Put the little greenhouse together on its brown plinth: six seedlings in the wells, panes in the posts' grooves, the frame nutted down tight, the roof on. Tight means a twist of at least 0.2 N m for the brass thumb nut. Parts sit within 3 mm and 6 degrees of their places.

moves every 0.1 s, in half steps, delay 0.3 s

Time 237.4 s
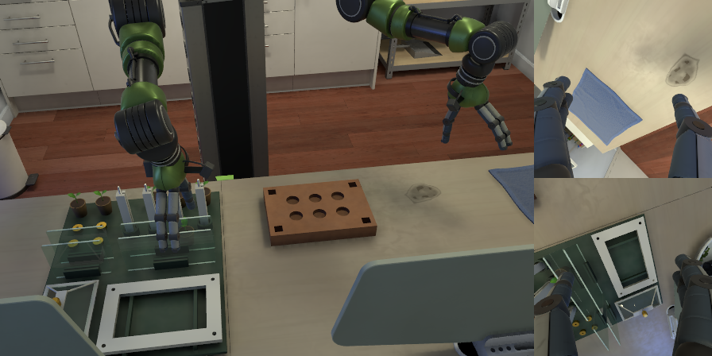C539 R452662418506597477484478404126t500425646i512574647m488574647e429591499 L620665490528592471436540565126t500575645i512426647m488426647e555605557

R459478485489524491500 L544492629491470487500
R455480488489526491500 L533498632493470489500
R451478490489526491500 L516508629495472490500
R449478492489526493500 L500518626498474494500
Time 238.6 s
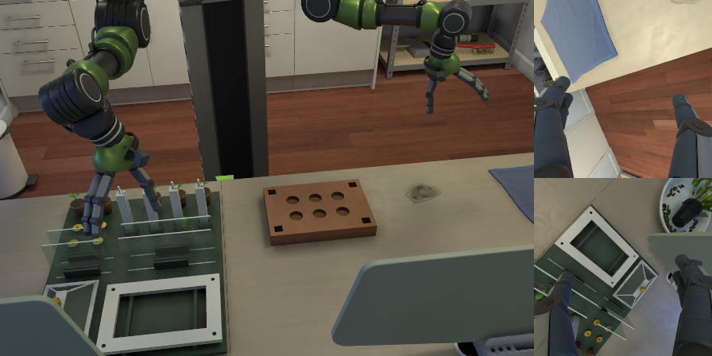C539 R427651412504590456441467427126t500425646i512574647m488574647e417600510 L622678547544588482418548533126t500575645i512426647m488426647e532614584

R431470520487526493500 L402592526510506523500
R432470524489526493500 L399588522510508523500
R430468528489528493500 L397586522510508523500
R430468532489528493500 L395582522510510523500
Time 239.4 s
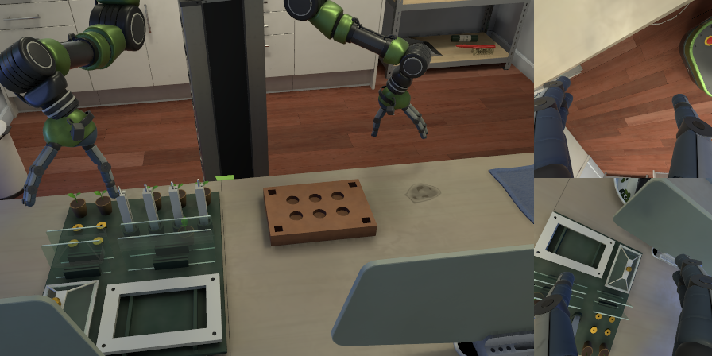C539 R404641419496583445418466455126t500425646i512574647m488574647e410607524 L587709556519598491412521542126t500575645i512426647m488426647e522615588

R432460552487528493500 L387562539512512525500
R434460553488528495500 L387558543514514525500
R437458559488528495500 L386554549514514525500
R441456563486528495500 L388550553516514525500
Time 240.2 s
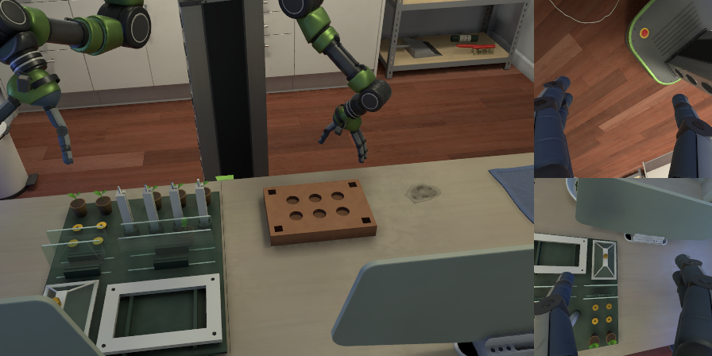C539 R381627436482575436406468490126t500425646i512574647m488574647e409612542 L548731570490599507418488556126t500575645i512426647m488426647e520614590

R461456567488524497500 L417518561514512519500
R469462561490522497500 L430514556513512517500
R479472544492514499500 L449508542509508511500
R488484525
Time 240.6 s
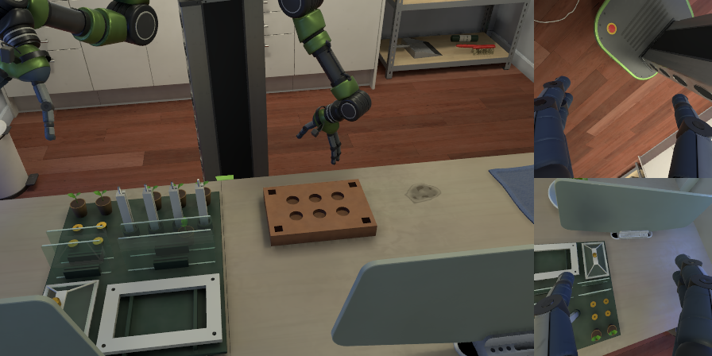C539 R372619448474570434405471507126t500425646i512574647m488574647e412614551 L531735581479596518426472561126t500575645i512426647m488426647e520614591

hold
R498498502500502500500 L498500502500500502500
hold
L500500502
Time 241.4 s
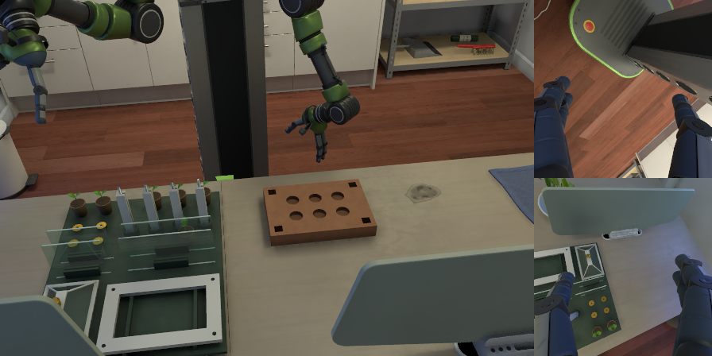C539 R370616453470569434405472514126t500425646i512574647m488574647e414614554 L524736587474594523429466562126t500575645i512426647m488426647e520614591

B477536556
B474540562
B474540563
B477536557
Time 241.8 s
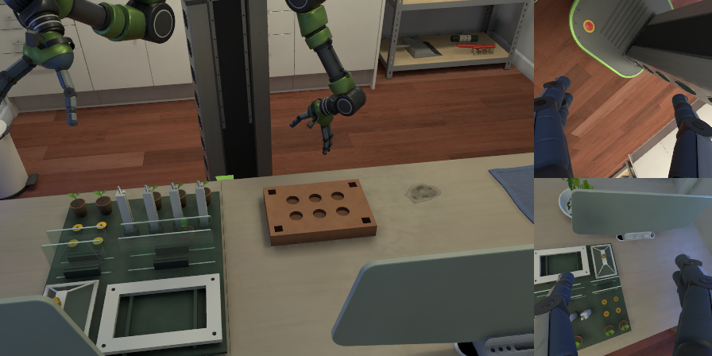C539 R396616451479569431404472502126t500425646i512574647m488574647e428614558 L533736603472594520423466553126t500575645i512426647m488426647e529614607

B482529545
B489518529
B496507512
hold
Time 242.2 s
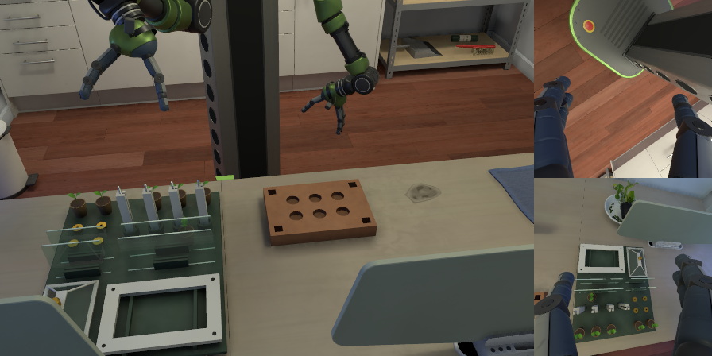C539 R434615457490568427405472486126t500425646i512574647m488574647e447614565 L544737629469594514415466540126t500575645i512426647m488426647e538614631

hold
hold
hold
hold
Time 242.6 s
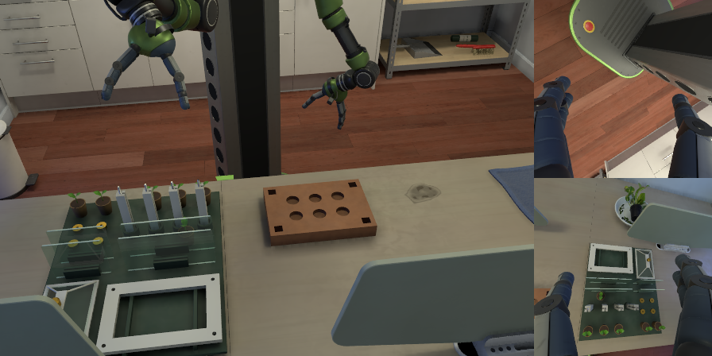C539 R437616456492569428405472484126t500425646i512574647m488574647e449614566 L544736631469594514414466538126t500575645i512426647m488426647e539614634

hold
hold
hold
hold
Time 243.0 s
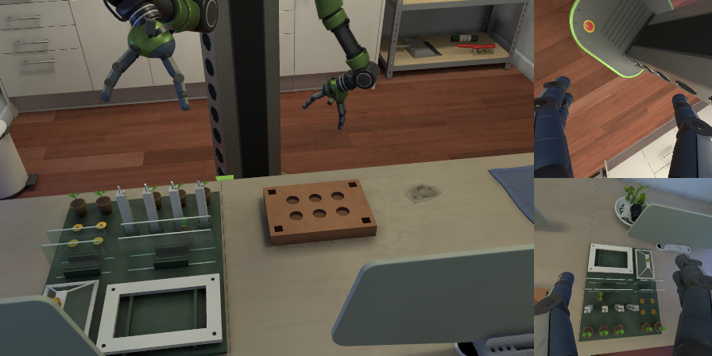C539 R438616457492568427405472484126t500425646i512574647m488574647e449614566 L544736631469594513414466538126t500575645i512426647m488426647e539614634

E489497
E464489
E433480
E411473
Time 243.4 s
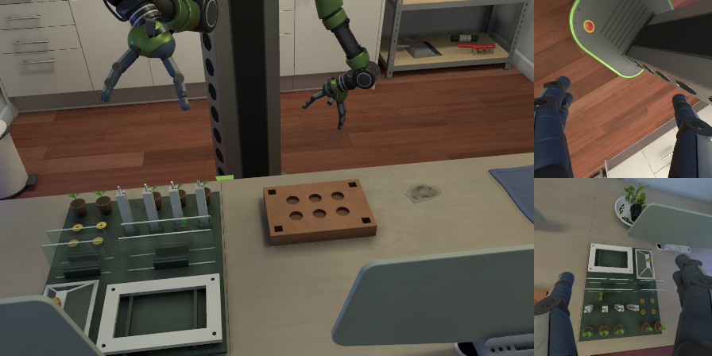C539 R437616456492569428405472484126t500425646i512574647m488574647e449614566 L544736631469594514414466538126t500575645i512426647m488426647e539614634

E409473
E430479
hold
hold
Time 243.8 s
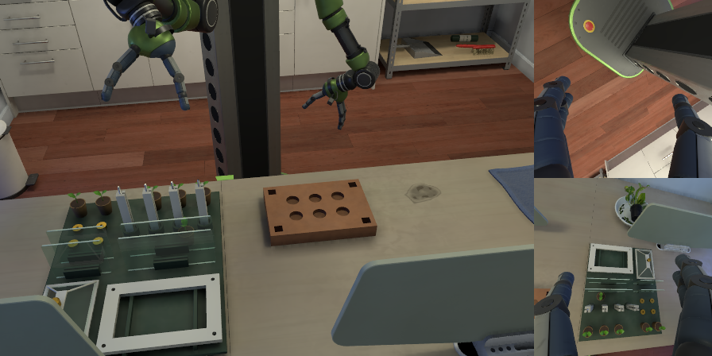C539 R438616457492568428405472484126t500425646i512574647m488574647e449614566 L544736631469594514414466538126t500575645i512426647m488426647e539614634

hold
hold
hold
hold
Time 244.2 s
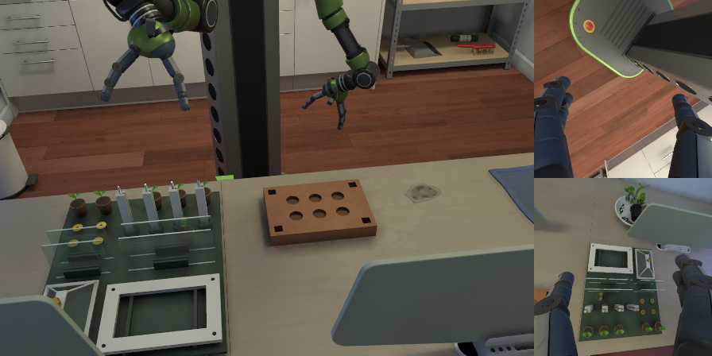C539 R438616456492569428405472484126t500425646i512574647m488574647e449614566 L544736631469594514414466538126t500575645i512426647m488426647e539614634

hold
R482506511502508500500t500508500i500492500m500492500
R464512519506516499500t500512500i500488500m500488500
R441520529509526496500t500511500i500489500m500489500
R426524534513534493500t500510499i500490499m500490499
R419528538515540492500t500511500i500489500m500489500
R419528538515542492500t500511500i500489500m500489500
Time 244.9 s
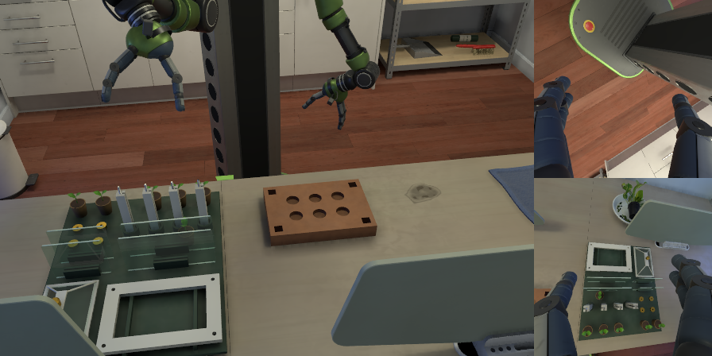C539 R434617458488570429404473489113t500434646i512564647m488564647e449614567 L544736631469594514414466538126t500575645i512426647m488426647e539614634

R422530535514544490500t500512500i500488500m500488500
R426532534514544490500t500511500i500489500m500489500
R429534532514544488500t500511500i500489500m500489500
R432536533514542488500t500512500i500488500m500488500
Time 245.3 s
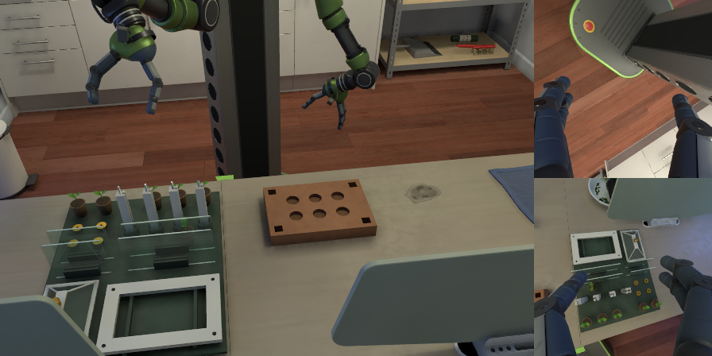C539 R420622464477576439403478509089t500446646i512552647m488552647e449615569 L544736631469594514414466538126t500575645i512426647m488426647e539614634

R433538531512542489500t500507500i500494500m500494500
R435538530511542487500t500507499i500494499m500494499
R435542528509544487500t500503500i500497500m500497500
R437544528509544486500t500507499i500495499m500495499
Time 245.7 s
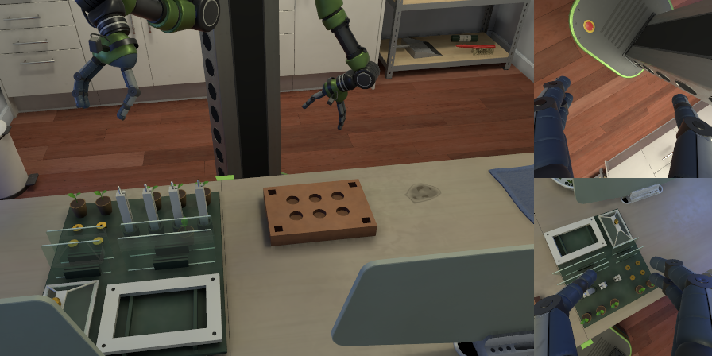C539 R408629470469583453407483532062t500460646i512539647m488539647e449615569 L544736631469594514414466538126t500575645i512426647m488426647e539614634

R439548527509544486500t500517496i500487498m500487498
R441550527507542486500t500504500i500497500m500497500
R441552527507542486500t500497501i500501501m500501501
R441554527504542485500
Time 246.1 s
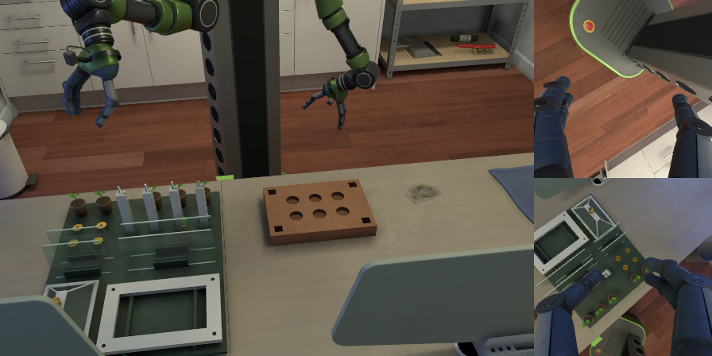C539 R396636475466588467417488554051t500466645i512534646m488534646e448614569 L544736631469594514414466538126t500575645i512426647m488426647e539614634

R441558527504544485500
R439560529502544483500t500498500
R437562530502542483500
R433564531500542484500
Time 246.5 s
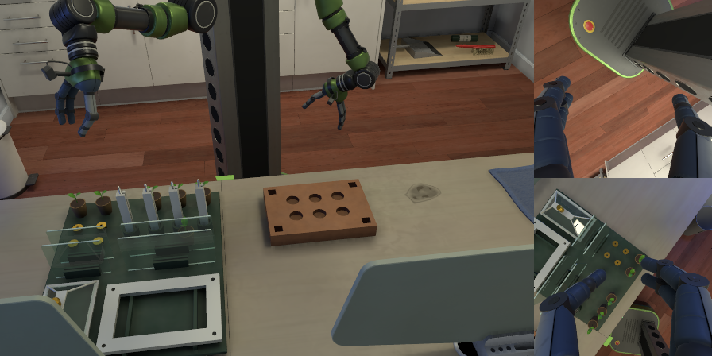C539 R386646479467592479432493573048t500467645i512532647m488532647e446614568 L544736631469594514414466538126t500575645i512426647m488426647e539614634

R435564530501538485500
R441558527499534488500
R461538518500522492500
R482518511
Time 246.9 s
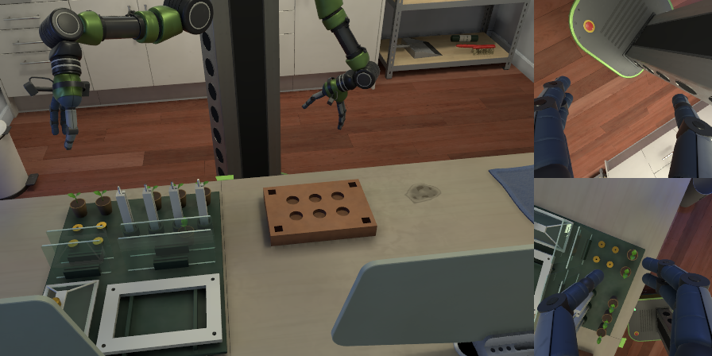C539 R375657484473595487452498588050t500466645i512533647m488533647e443614566 L544736631469594514414466538126t500575645i512426647m488426647e539614634

R495504505500504500500
hold
hold
hold
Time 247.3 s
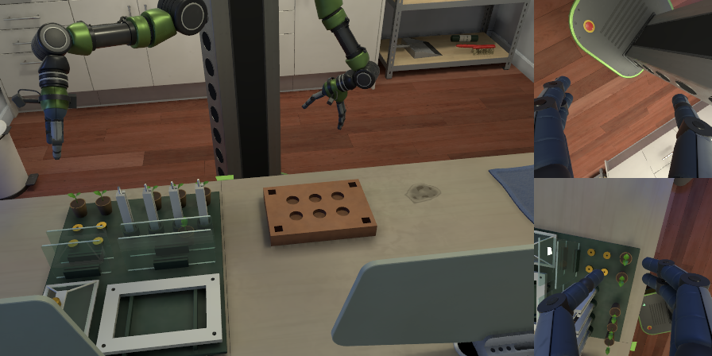C539 R369663487477597491463500593050t500466645i512533647m488533647e441614565 L544736631469594514414466538126t500575645i512426647m488426647e539614634

hold
hold
R503496503
hold
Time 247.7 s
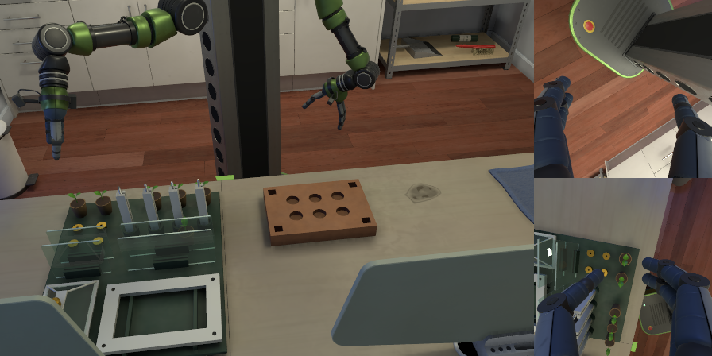C539 R369663487476597491463500593050t500466645i512533647m488533647e441614565 L544736631469594514414466538126t500575645i512426647m488426647e539614634

hold
R500498502
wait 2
R500502502 L500504502
R500512502e500512500 L500514502e500514500
R500526502e500528500 L500528502e498528500
R500542502e500544500 L500544500e500544500
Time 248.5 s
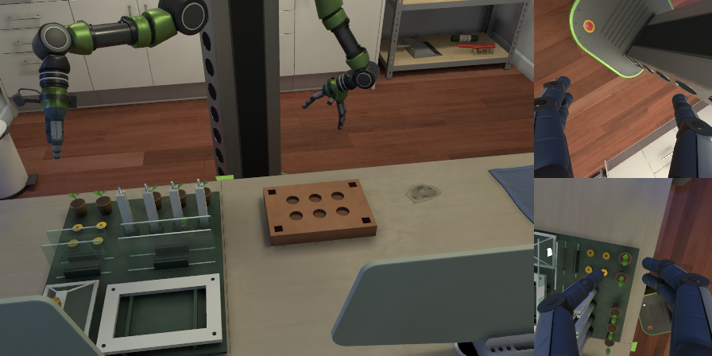C539 R369663487476597491463500593050t500466645i512533647m488533647e441614565 L544736631469594514414466538126t500575645i512426647m488426647e539614634

R500556502e500550500 L500558500e511552495
R500562502e500554500 L500564500e517554492
R502560501e500554500 L500560502e511554495
R502554501e500552500 L500554502e502552500
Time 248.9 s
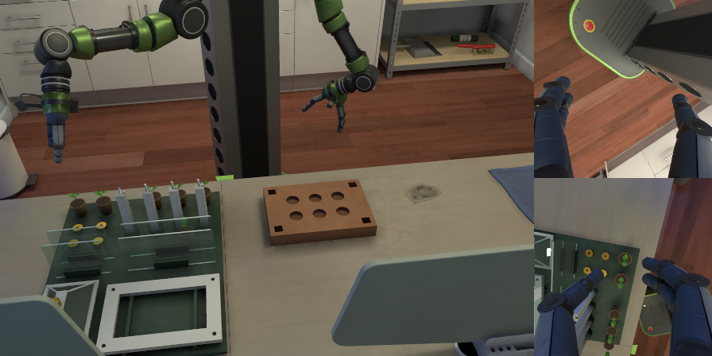C539 R369668487476597491463500593050t500466645i512533647m488533647e441620565 L544742631469594514414466538126t500575645i512426647m488426647e540620633

R500550502e500552500 L500552502e498552500
R500552502e500552500 L500554502e502552500
R500552502e500552500 L500552502e500552500
R500548502e500552500 L502550500e496552501
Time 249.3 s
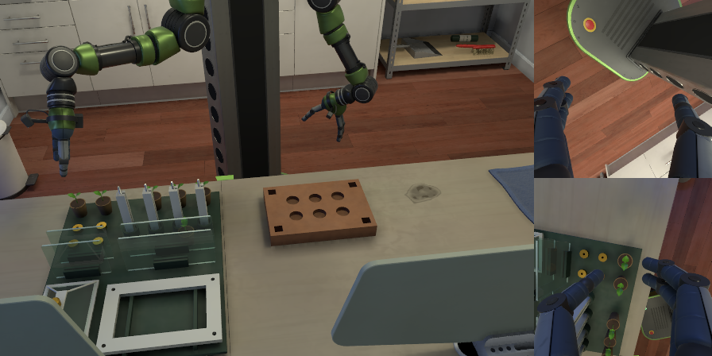C539 R369679487476597491463500593050t500466645i512533647m488533647e441629565 L544752631469594514414466538126t500575645i512426647m488426647e541630633

R500548502e500552500 L500550500e496552501
R500550502e500552500 L500552500e498552500
R500548502e500552500 L500550502e494552501
R500540502e500552500 L500540502e482552509
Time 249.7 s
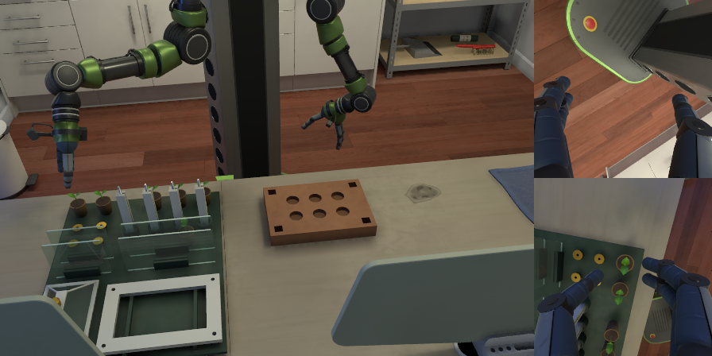C539 R369688487476597491463500593050t500466645i512533647m488533647e441638565 L544761631469594514414466538126t500575645i512426647m488426647e541639633

R500524502e500538500 L500526502e480538509
hold
hold
hold
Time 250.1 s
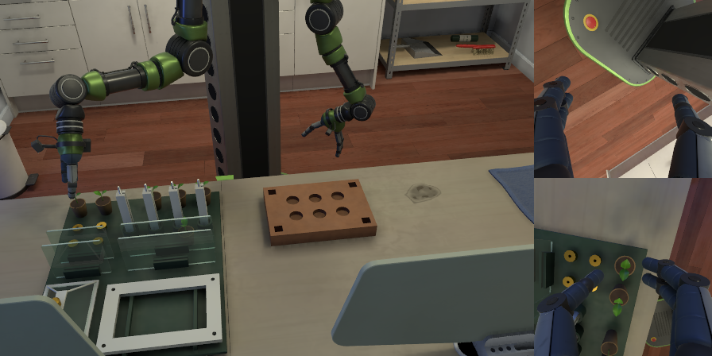C539 R369696487476597491463500593050t500466645i512533647m488533647e441646565 L544769631469594514414466538126t500575645i512426647m488426647e539647634

R502502501
R502514501
R500528502
R501542504
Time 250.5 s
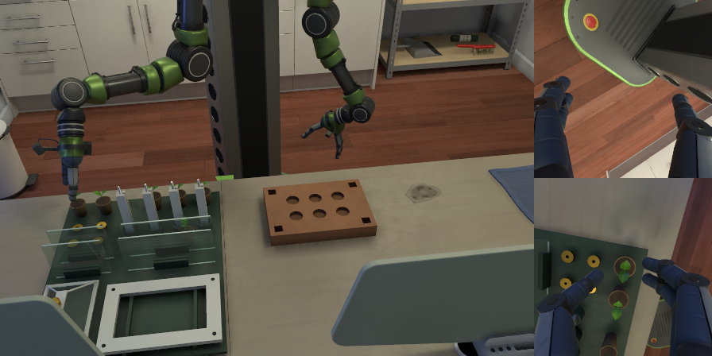C539 R369696487476597491463500593050t500466645i512533647m488533647e441647565 L544770631469594514414466538126t500575645i512426647m488426647e539648634

R501550504
R501554504
R500552502
R500544502
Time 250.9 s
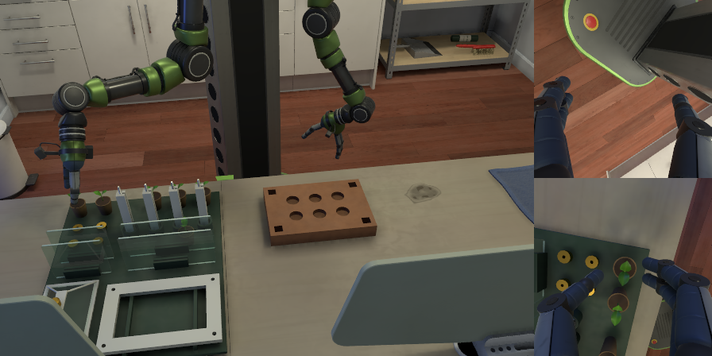C539 R369701487476597491463500593050t500466645i512533647m488533647e442647565 L544770631469594514414466538126t500575645i512426647m488426647e539648634

R500532502
R502520501
hold
hold
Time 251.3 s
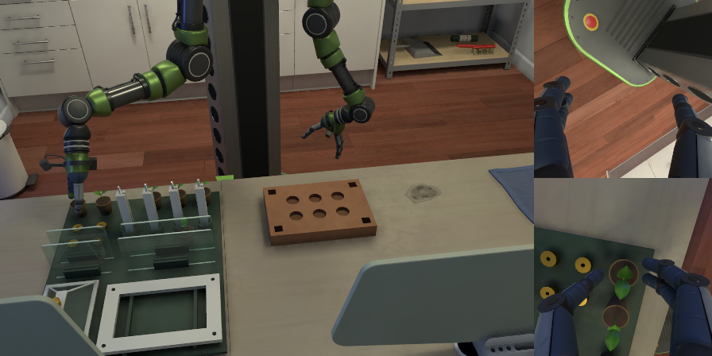C539 R369710488476597491463500593050t500466645i512533647m488533647e441647565 L544770631469594514414466538126t500575645i512426647m488426647e539648634

R500498502
hold
hold
Rt500508500i500491500m500491500
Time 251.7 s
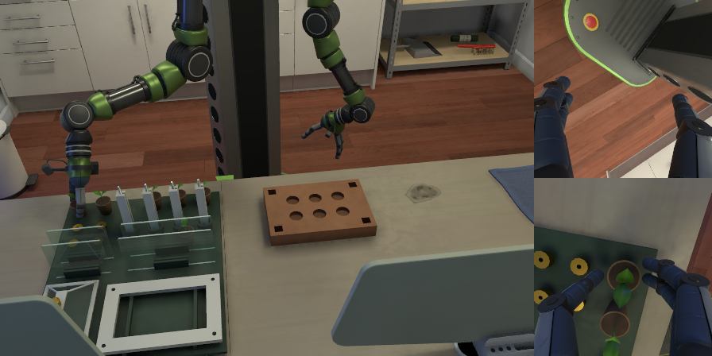C539 R369712488476597491463500593050t500466645i512533647m488533647e441647565 L544770631469594514414466538126t500575645i512426647m488426647e539648634

Rt500512500i500488500m500488500
Rt500512500i500488500m500488500
Rt500502499i500498499m500498499
Rt500505499i500496499m500496499
Rt500508497i500494498m500494498
hold
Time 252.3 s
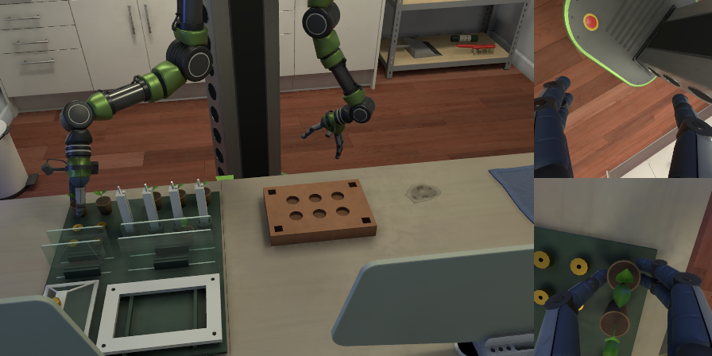C539 R369712488476597491463500593031t500475646i512523647m488523647e441647565 L544770631469594514414466538126t500575645i512426647m488426647e539648634

Rt500508498i500493498m500493498
hold
hold
R500478502
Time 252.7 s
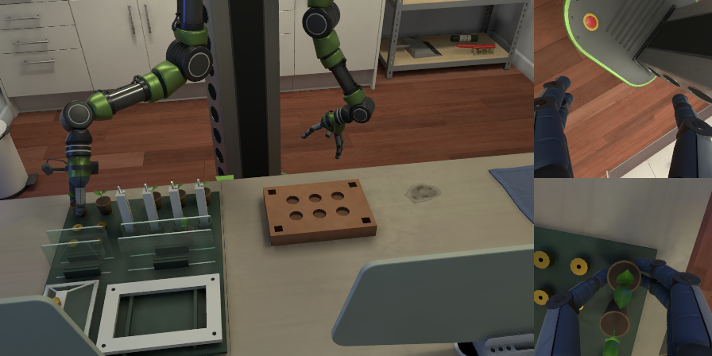C539 R369712488476597491463500593030t500477645i512523646m488523646e441647565 L544770631469594514414466538126t500575645i512426647m488426647e539648634

R500454502
R500424500
R500404502
R500386502
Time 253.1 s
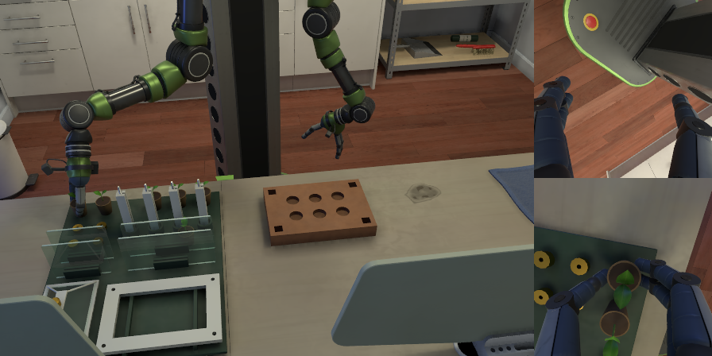C539 R369710488476597491463500593029t500477645i512523646m488523646e441647565 L544770631469594514414466538126t500575645i512426647m488426647e539648634

R502376501
R506368501500494500500
R515370503500488500500
R543386506500480500500
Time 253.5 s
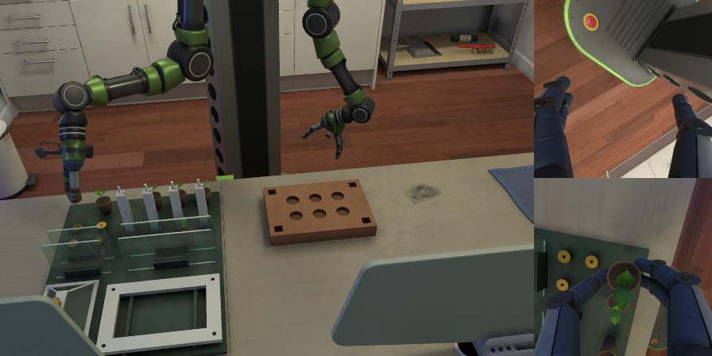C539 R369694488476597490463500593029t500477645i512523646m488523646e441647565 L544770631469594514414466538126t500575645i512426647m488426647e539648634

R576408508502476500500
R606438511502472500500
R623464513502472500500
R631486513500470498500
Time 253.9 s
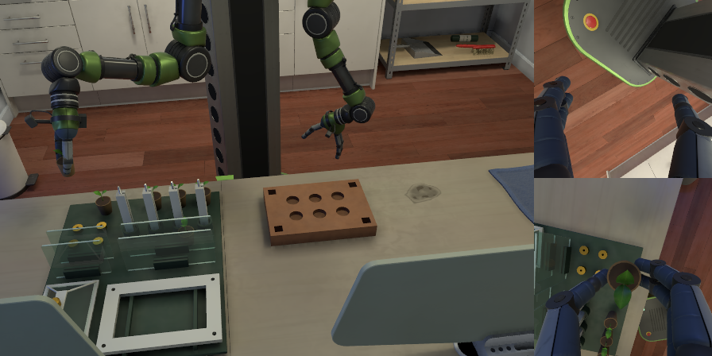C539 R373673488476596488456500590029t500477645i512523646m488523646e441647564 L544770631469594514414466538126t500575645i512426647m488426647e539648634

R633500513500468498500
R633508513500466498500
R633514513500466498500
R632516511500466498500
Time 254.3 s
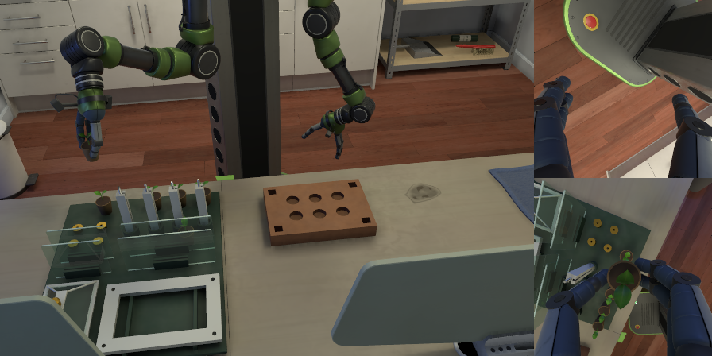C539 R394667490478596485442500581029t500477645i512523646m488523646e450648572 L544770631469594514414466538126t500575645i512426647m488426647e539648634

R632518509500466498500
R631518507500466498500
R631518505500464498500
R630518503500464498500
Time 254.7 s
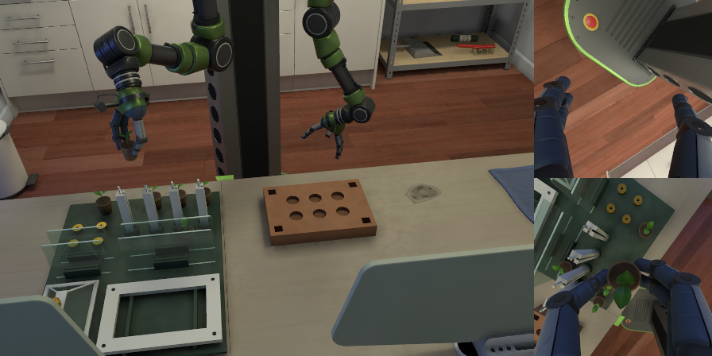C539 R417669491482596481427500568029t500477645i512523646m488523646e457647583 L544770631469594514414466538126t500575645i512426647m488426647e539648634

R630518499500464498500
R631518497500464498500
R630518493500464498500
R632518491500462498500
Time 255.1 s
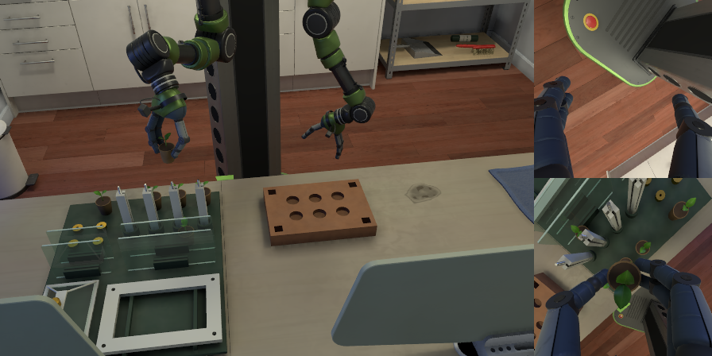C539 R439672492486597478414499552029t500477645i512523646m488523646e456646591 L544770631469594514414466538126t500575645i512426647m488426647e539648634

R631518489500462498500
R632518484500464498500
R632518482500464498500
R631518478501464498500
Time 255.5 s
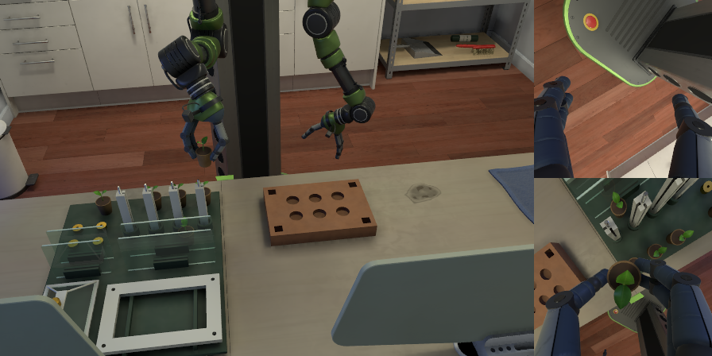C539 R462675490491597476405499532029t500477645i512523646m488523646e451646592 L544770631469594514414466538126t500575645i512426647m488426647e539648634

R630518475501464498500
R629518473500466498500
R629518471500466498500
R628518469500466498500
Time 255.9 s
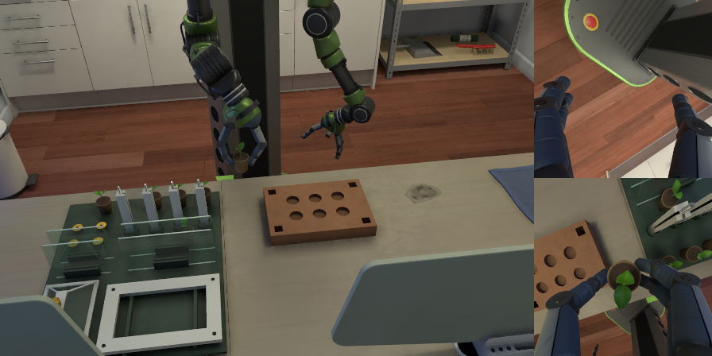C539 R484679487496597475401499511029t500477645i512523646m488523646e448648582 L544770631469594514414466538126t500575645i512426647m488426647e539648634

R628516467500468498500
R629516464500468498500
R629518464500470498500
R625526465501470498500
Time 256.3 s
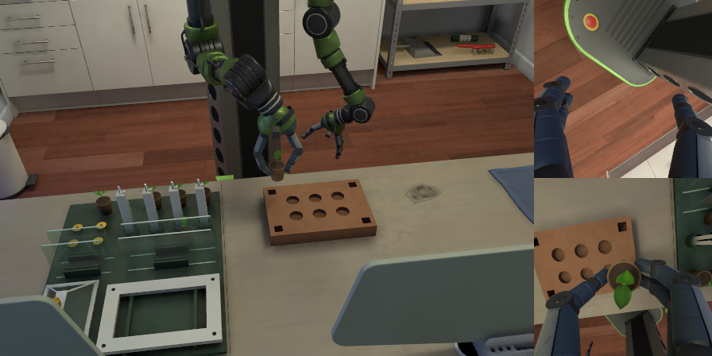C539 R506682482501597474400499491029t500477645i512523646m488523646e453648569 L544770631469594514414466538126t500575645i512426647m488426647e539648634

R620534469501472498500
R606548472500476498500
R589560476500482498500
R558566484
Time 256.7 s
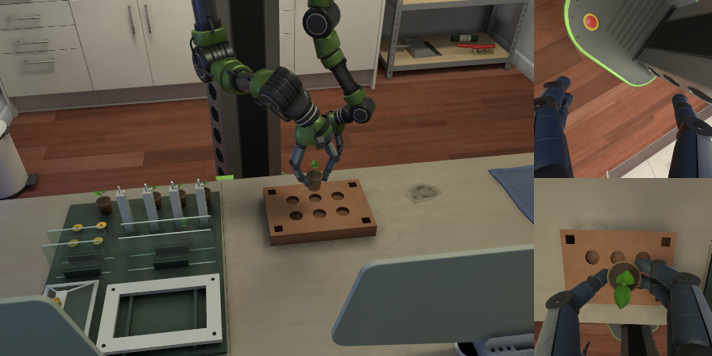C539 R528686476506597476404499474029t500477645i512523646m488523646e463646555 L544770631469594514414466538126t500575645i512426647m488426647e539648634

R531560490500494498500
R512542497
hold
hold
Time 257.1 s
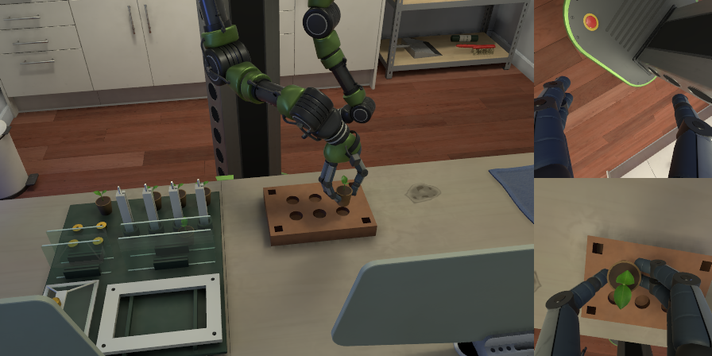C539 R542696473508597476407499464029t500477645i512523646m488523646e470643549 L544770631469594514414466538126t500575645i512426647m488426647e539648634

hold
R498502507
R496508515
R494512524
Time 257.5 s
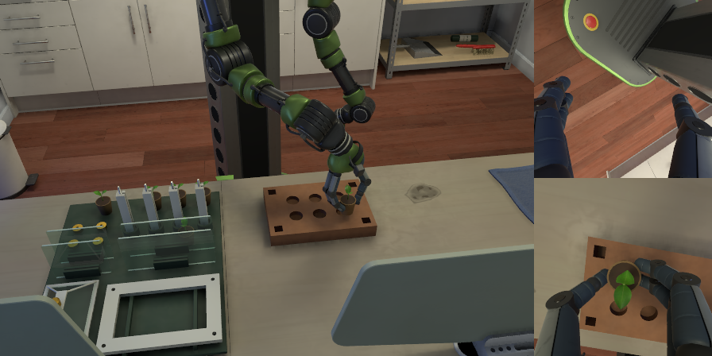C539 R543700472509597476407500463029t500477645i512523646m488523646e470643548 L544770631469594514414466538126t500575645i512426647m488426647e539648634

R493516529
R494522524502500500500
R494526518
R496526509
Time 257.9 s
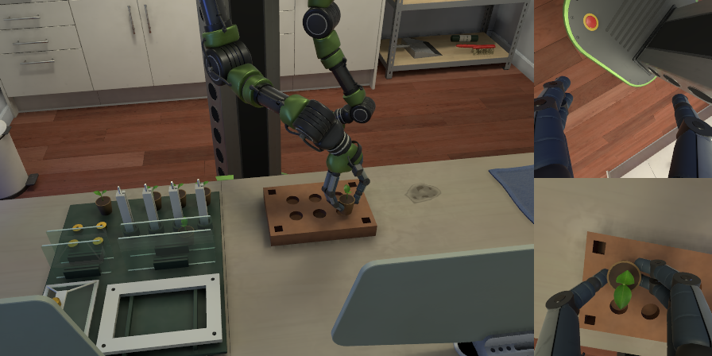C539 R543702476509597476407500463029t500477645i512523646m488523646e468644551 L544770631469594514414466538126t500575645i512426647m488426647e539648634

R497524505
hold
hold
R500500502
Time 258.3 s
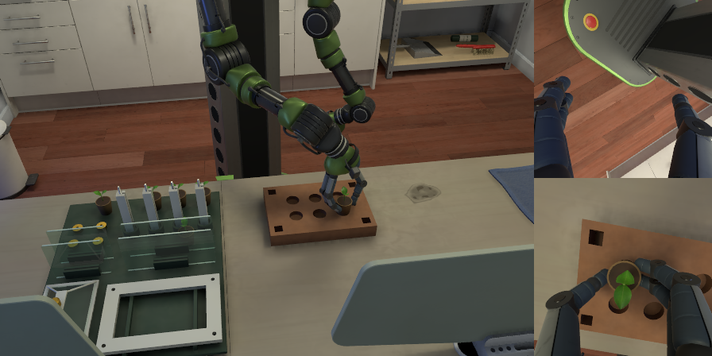C539 R542707478509597477407500463029t500477645i512523646m488523646e468644552 L544770631469594514414466538126t500575645i512426647m488426647e539648634

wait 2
Rt500505499i500495499m500495499
Rt500502500i500498500m500498500
Rt500499500i500501500m500501500
Rt500498500i500502500m500502500
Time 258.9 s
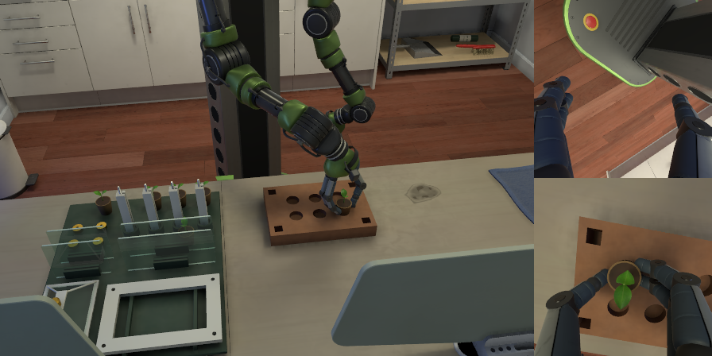C539 R542708478509597477407500463030t500476645i512523647m488523647e468644552 L544770631469594514414466538126t500575645i512426647m488426647e539648634

Rt500496500i500503500m500503500
Rt500495500i500504500m500504500
Rt500492500i500508500m500508500
Ri500506500
hold
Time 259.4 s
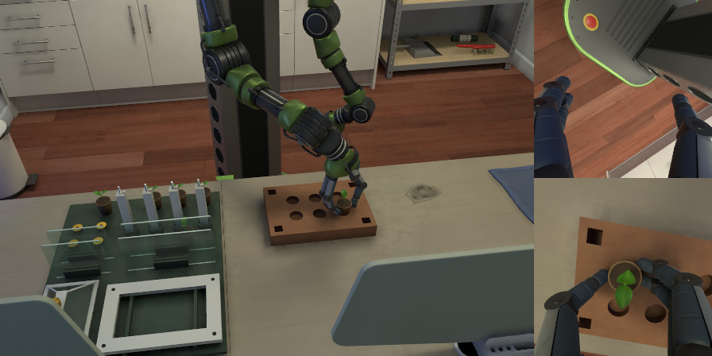C539 R542708478509597477407500463037t500473645i512527647m488526647e468644552 L544770631469594514414466538126t500575645i512426647m488426647e539648634

Rt500498500i500502500
hold
hold
R498496500
R498478500
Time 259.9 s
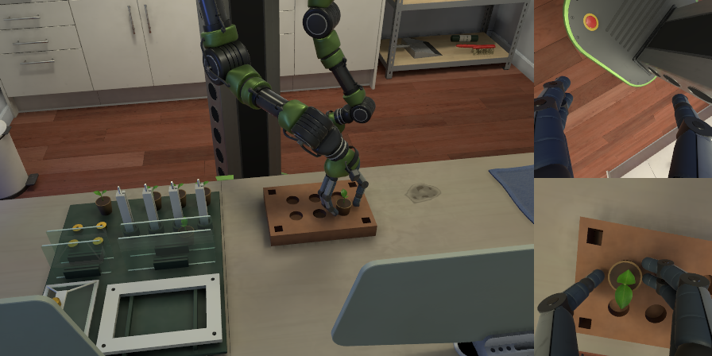C539 R542708478509597477407500463049t500466645i512533647m488533647e468644552 L544770631469594514414466538126t500575645i512426647m488426647e539648634

R496454501
R488426503
R472410505500502500500
R444408505500510500500
R415416506500518500500
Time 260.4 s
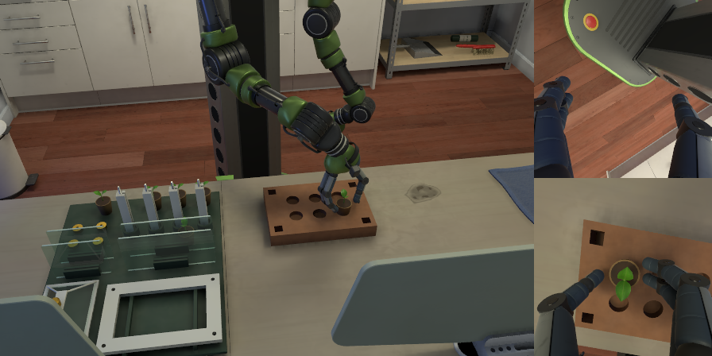C539 R542701478509597477407500463050t500466645i512533647m488533647e467644552 L544770631469594514414466538126t500575645i512426647m488426647e539648634

R389434510500524502500
R377452511500528502500
R369468511500530502500
R367480512500532500500
